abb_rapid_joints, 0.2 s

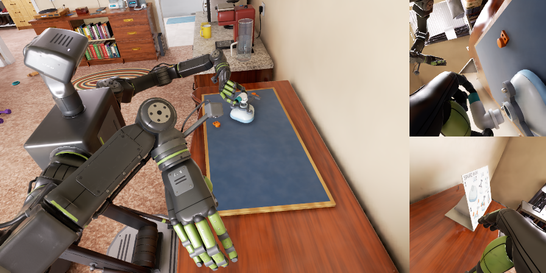R joints 149 59 -119 117 -107 115 -58, 424 -389 1218, 35 -14 -93, 14 -97 20, 96, tips 15 -12 123, 21 106 124, 4 106 125, -13 107 122, -28 104 102. L joints 63 57 -46 79 133 -73 -140, 560 247 1077, 72 -55 -42, 62 79 3, 42, tips 15 -8 121, 14 -85 120, 6 -45 63, -10 -43 56, -22 -42 51. Torso joints 410. Base. Camera 422 -602 1619, -2 75 -66, 100 -4 -9
T_ROB_R: MoveAbsJ [149.1,59.4,-118.7,117.0,-106.5,115.4,-57.5], vmax, fine, tool0;
T_ROB_R: g_MoveTo 96.0;
T_ROB_R: Set_thumb [15.0,-12.1,123.1];
T_ROB_R: Set_index [21.1,105.7,124.2];
T_ROB_R: Set_middle [4.0,106.3,125.3];
T_ROB_R: Set_ring [-12.5,106.7,121.6];
T_ROB_R: Set_little [-28.1,104.4,102.2];
T_ROB_L: MoveAbsJ [62.6,57.5,-45.5,79.4,132.7,-73.1,-139.6], vmax, fine, tool0;
T_ROB_L: g_MoveTo 42.2;
T_ROB_L: Set_thumb [15.3,-7.6,121.3];
T_ROB_L: Set_index [14.5,-84.9,119.6];
T_ROB_L: Set_middle [6.1,-44.6,62.5];
T_ROB_L: Set_ring [-9.9,-43.3,56.1];
T_ROB_L: Set_little [-22.0,-41.9,51.1];
Set_torso [410.3];
Set_base [0.0,0.0,0.0];

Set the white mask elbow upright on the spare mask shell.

T_ROB_L: MoveAbsJ [67.8,55.3,-49.0,77.5,127.6,-77.7,-134.3], vmax, fine, tool0;
T_ROB_L: g_MoveTo 27.3;
T_ROB_L: Set_thumb [16.2,-23.7,119.8];
T_ROB_L: Set_index [16.2,-70.2,117.4];
T_ROB_L: Set_ring [-10.1,-42.6,55.6];
T_ROB_L: Set_little [-21.6,-42.0,51.1];
